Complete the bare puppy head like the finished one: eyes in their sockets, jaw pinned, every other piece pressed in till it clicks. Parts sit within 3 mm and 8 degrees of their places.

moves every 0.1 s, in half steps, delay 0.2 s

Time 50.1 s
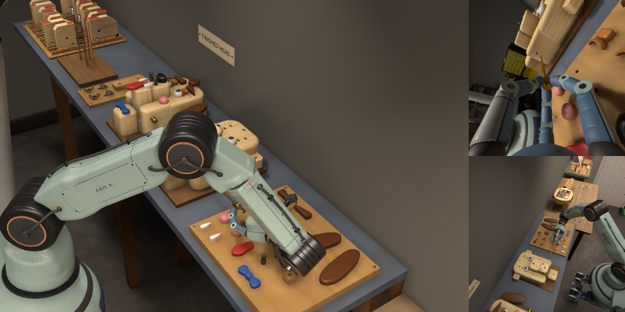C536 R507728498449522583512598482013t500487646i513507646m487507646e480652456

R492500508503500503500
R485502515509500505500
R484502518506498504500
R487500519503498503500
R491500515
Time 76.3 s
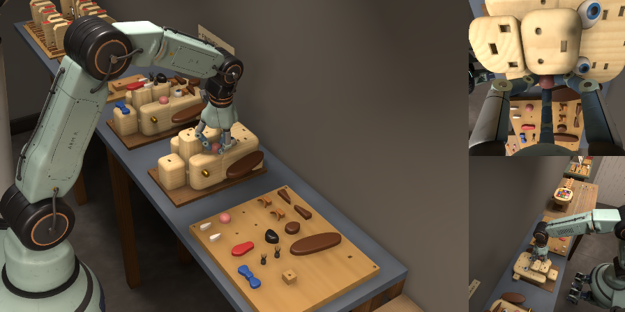C536 R493715544495599509600505501022t500478646i519510646m488507646e436618487

Rt500510496i488492494m510495495
R497504499t500509497i489493495m508496496
hold
R501504497
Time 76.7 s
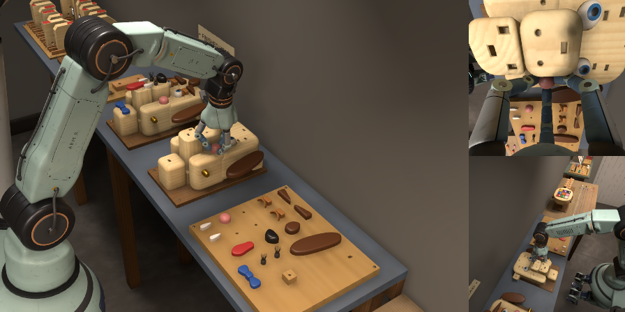C536 R492716545495599509600505501022t500478646i519510646m488507646e437618487

hold
R502506499
R500506500
Rt500509496i488492494
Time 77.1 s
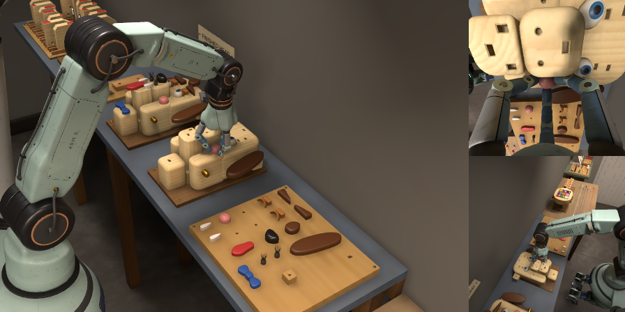C536 R492717544495599510600505501022t500478646i519510646m488507646e437618487

Rt500511496i486491493m510494495
R500504500t500512495i485490492m512493494
Rt500513494i484490491m512493493
Rt500510496i488492494m509495495
Rt500503499i496497499m503498499
R501502502t500499500i501501500m499501500
Rt500497500i503502500m497502500
R500502500t500496500i504502500m496502500
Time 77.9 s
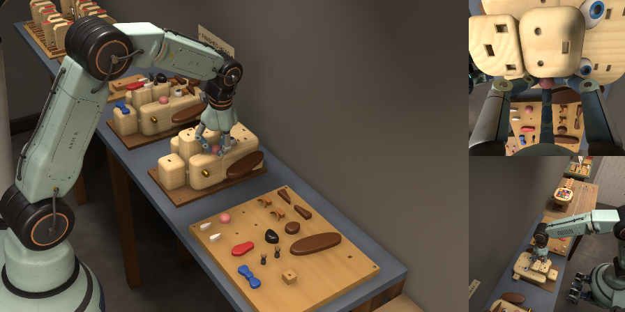C536 R492717544495599510600505501022t500478646i519510646m488507645e437618487

R500500500m497502500
R500496500m497502500
R500488500t500501500i499500500m493504501
R502478499t500501500i499500500
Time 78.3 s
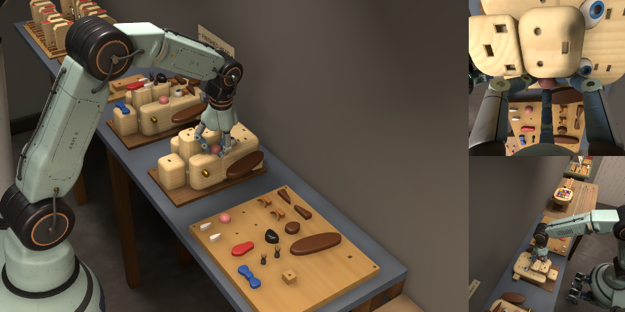C536 R492717544495599509600505501030t500474646i523512646m485509646e437618487

R503462492
R505450482500498500500t500497500i502502500m495503500
R510450458499494498500
R517454434497490499500
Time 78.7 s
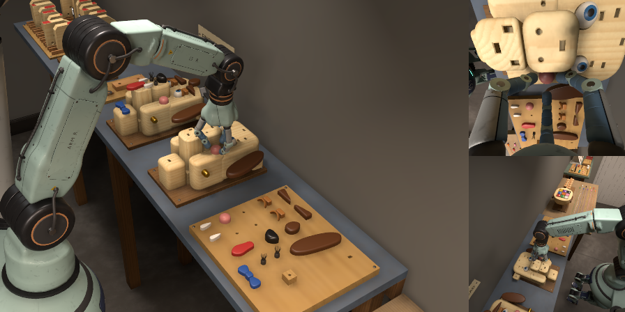C536 R493712544495599509600505501035t500475646i523512646m479512647e435617486

R523464413497484499500
R527476403497482497500
R527488398497482497500
R526498395497482497500
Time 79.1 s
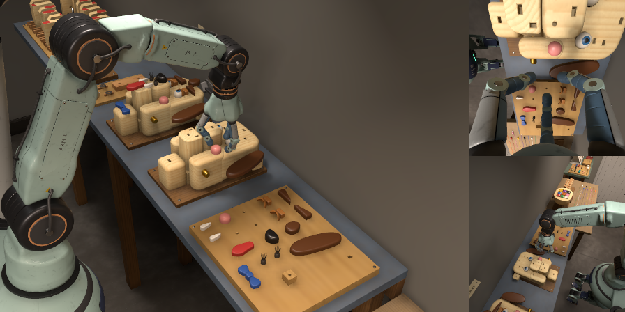C536 R496702530495600508600504509041t500472646i525514646m476514646e431614479

R528506394497482497500
R528510396497482497500
R527518398495482498500
R526524399495482498500
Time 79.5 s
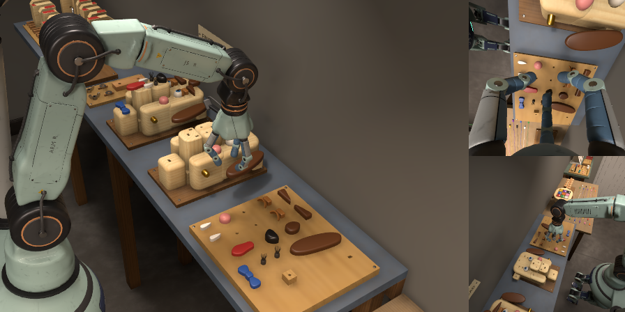C536 R501701507497600506598502522041t500471646i525514646m475514646e428611472

R525530402497482497500
R526536401497482497500
R525544404497482497500
R525550408497482497500
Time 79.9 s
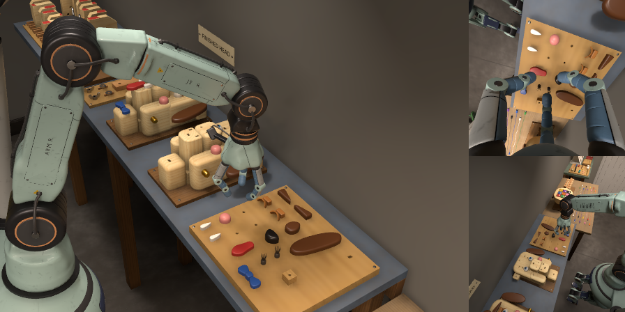C536 R507706485498600504594501535041t500471646i525514646m475514646e430611468

R523558413497482497500
R519566424497482497500
R513568446497488497500
R510566467497494497500
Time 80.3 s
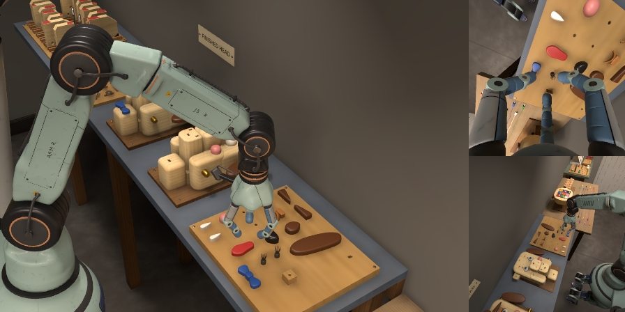C536 R512717464499600502588500548041t500471646i525514646m475514646e437614464

R504550485
R501532497
R498516501
hold
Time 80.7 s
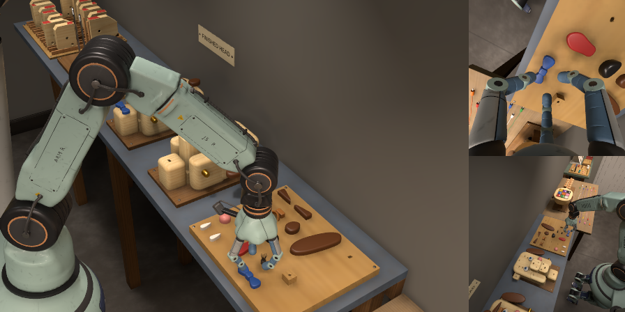C536 R514730455500600500584500554041t500471646i525514646m475514646e444617462

hold
hold
R501510502
R499522503
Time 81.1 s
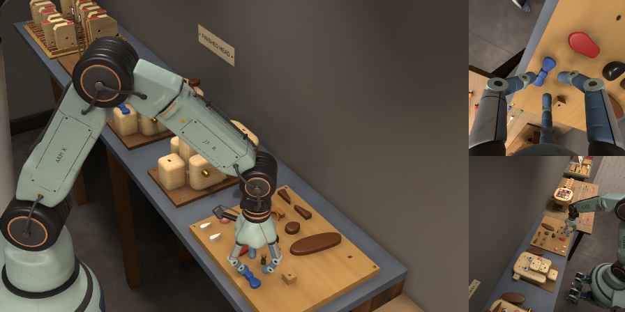C536 R514732455500600500585500553041t500471646i525514646m475514646e445618462

R498526501
R500524500t500504500i496498500m504498500
R500518500
R500512500t500504500i496498500m504498500
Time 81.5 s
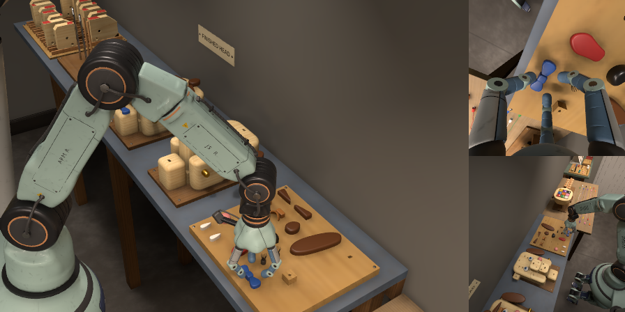C536 R514737456500600500585500553041t500471646i525514646m475514646e447619462

R500506500t500504500i496497500m504498500
Rt500504500i496497500m504498500
R500502500t500499500i496497500m504498500
Ri496498500m504497500
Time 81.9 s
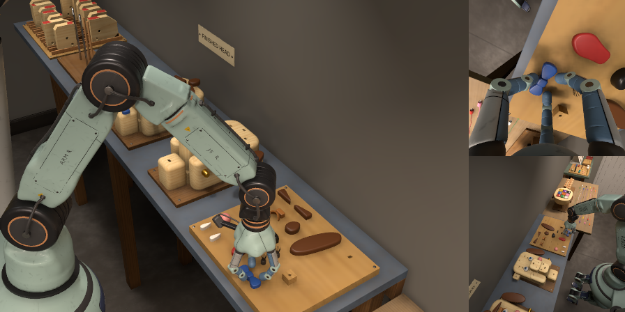C536 R514739456500600500585500553031t500476646i520512647m480512646e449620462

Ri496498500m504497500
R500502500i496498500m504497500
Ri496498500m504498500
Ri496498500m504498500
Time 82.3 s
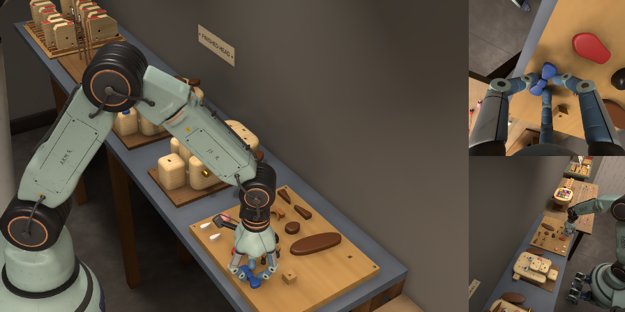C536 R514739456500600500585500553025t500475646i516509647m484509646e449620462

Ri496498500m504498500
Ri495497500m504497500
Ri495497500m504497500
Ri495497500m504497500
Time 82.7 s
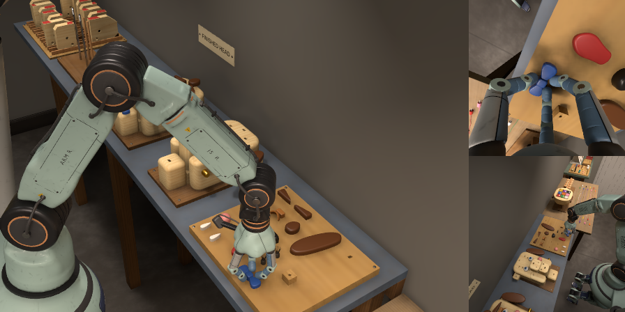C536 R514739456500600500585500553019t500475646i511507647m489507647e449620462

Ri495497500m505497500
R500502500i495497500m505497500
Rt500502499i496498497m504498497
R500504500t500507498i491495494m508495494
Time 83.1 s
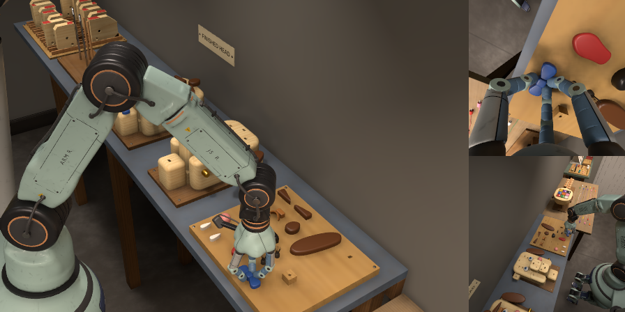C536 R514739456500600500585500553013t500475646i507504648m492504647e449620462

Rt500511496i487492490m513493490
Rt500511496
Ri487492491m513493491
Ri487493492m513493492
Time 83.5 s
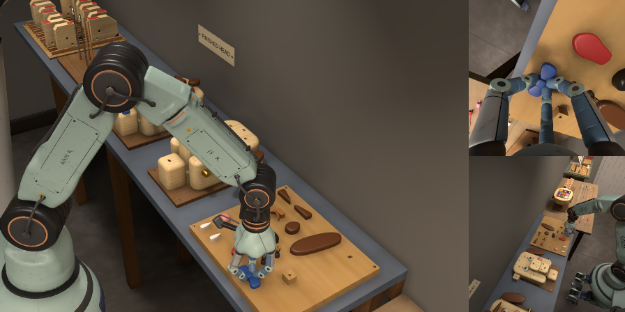C536 R514740456500600500585500553009t500476646i506503646m494503646e449620462

R500498500
R500492500
R500482500i487492491
R498468501
R496452506
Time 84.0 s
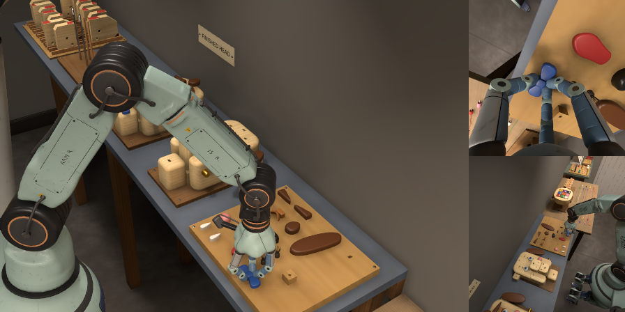C536 R514739456500600500585500553009t500476646i505503646m494503646e449620462

R489436520
R480426535
R470426550
R463430564
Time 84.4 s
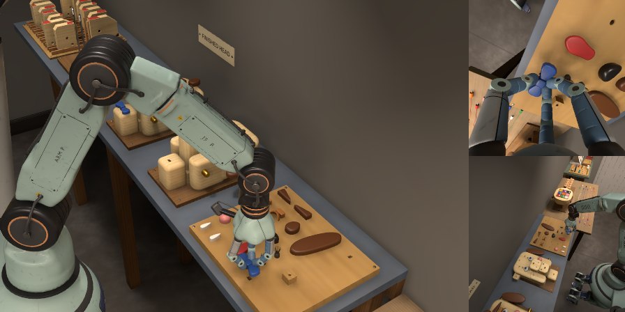C536 R513729458501600500585499553009t500476646i505503646m494503646e442616463

R460438572
R457448576
R455454577
R454458579
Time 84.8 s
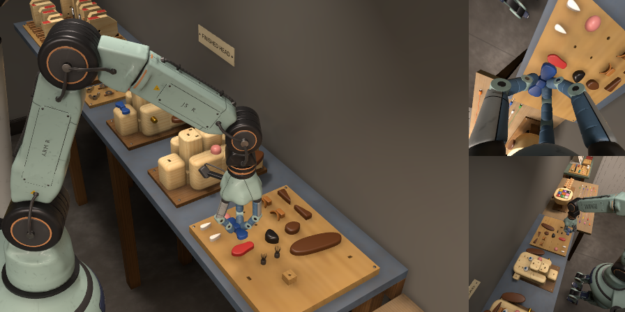C536 R505713471501600500585499553009t500476646i505503646m494503646e428611466

R452464585
R450470585
R451472587
R451476587
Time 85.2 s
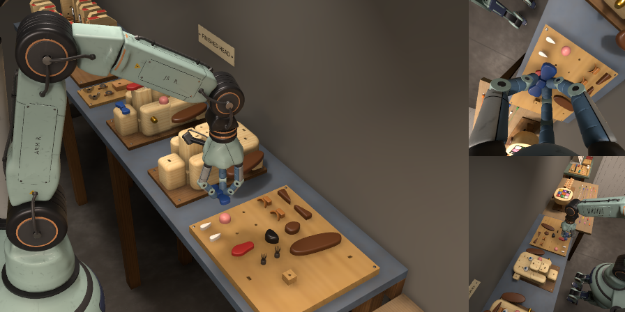C536 R495704489501600500585499553009t500476646i505503646m494503646e418608467

R450482590
R450488590
R448492591
R448498591
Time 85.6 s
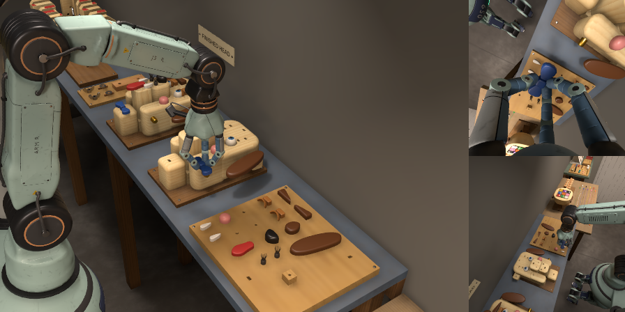C536 R484699508501600500585500553009t500476646i505503646m494503646e414607466

R450506590
R452514589
R454526584
R460538572
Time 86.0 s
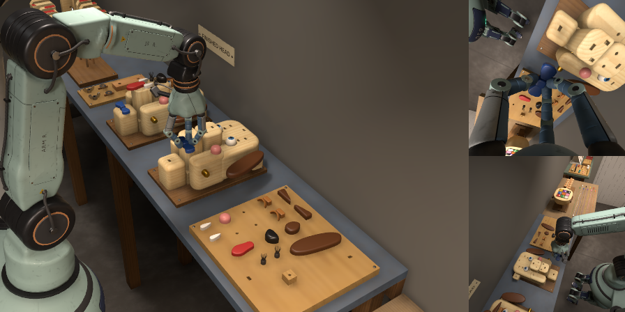C536 R473698528500600500585500553009t500476646i505503646m494503646e416608470

R472546550
R483548527
R494540511
R499528503
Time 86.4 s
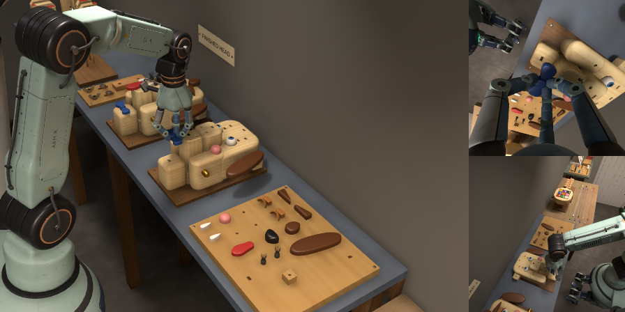C536 R465705543500600500585500553009t500476646i505503646m494503646e420610477

R500514500
hold
hold
R493514494502498499500
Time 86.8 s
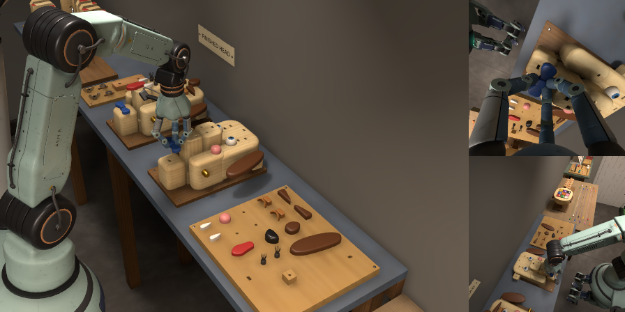C536 R464711545500600500585500553009t500476646i505503646m494503646e422611480

R487530490
R488536492
R494534496
R499522498
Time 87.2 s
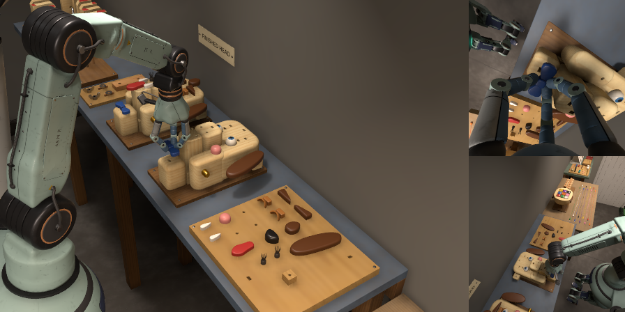C536 R463715544500600501584499554009t500476646i505503646m494503646e421611480

R501510497
R500504500
R501504502
R500504504
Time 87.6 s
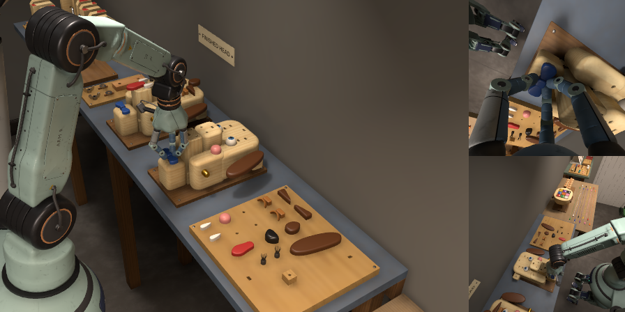C536 R462720543500600501584499554009t500476646i505503646m494503646e422611481

R497504503
R497504499
R498504496
R501504497
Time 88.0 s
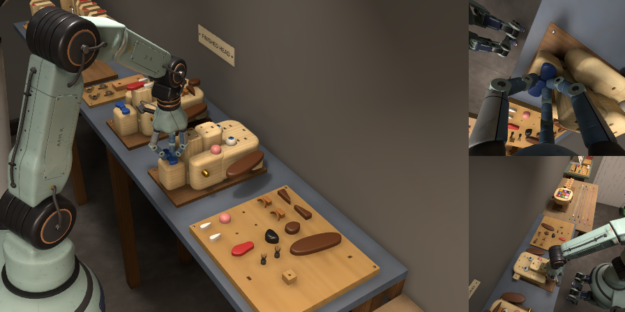C536 R462720543500600501584499554009t500476646i505503646m494503646e423612482

R504504498
R502504499
R500506500
hold
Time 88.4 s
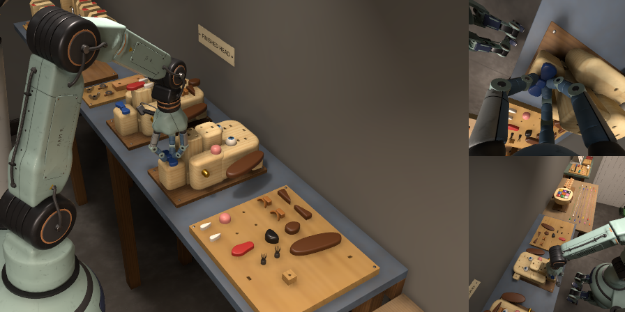C536 R462721543500600501584499554009t500476646i506503646m494503646e423612482

hold
R500502500t500507497i490494494m509495494
Rt500503499i496498498m503498498
R500500500t500499500i501500500m499501500
Rt500497500i503501500m497502500
Rt500495500i504502500m496502500
R500498500t500488500i518510499m484509500
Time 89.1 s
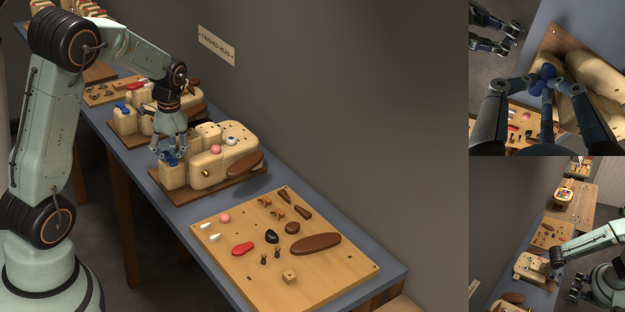C536 R462722543500600501584499554012t500475646i507504647m493504646e423612482

R500488500t500491501i518510500
R500474500t500497500i514508500
R500454500t500505501m493504501
R502436499t500499500i509505500m490506500
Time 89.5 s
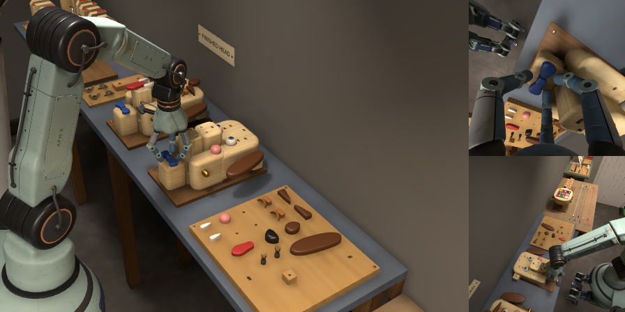C536 R462720543500600501584499554039t500465646i521512646m480512646e423612481

R512428493500496500500t500489500i514508500m485509500
R525432482500490500500t500488500
R545440467500480500500m491505500
R559450456500470500500
